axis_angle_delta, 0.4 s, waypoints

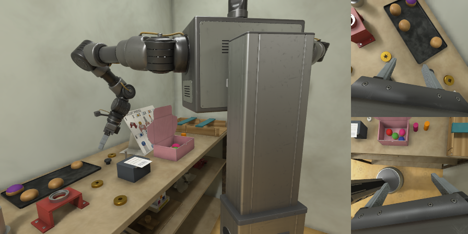R 444 -259 369, 18 38 -91, 91 -43 0, 110. L 363 536 155, -8 50 -86, 99 11 -3, 68. Base. Camera -550 334 440, 97 -18 -18, -19 -98 -3

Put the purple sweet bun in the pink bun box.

right position: 0.0 0.0 0.0
left position: -1.6 10.8 -0.5; rotation: 0.07 -0.07 0.99 6.6
base: 0.0 0.0 0.0
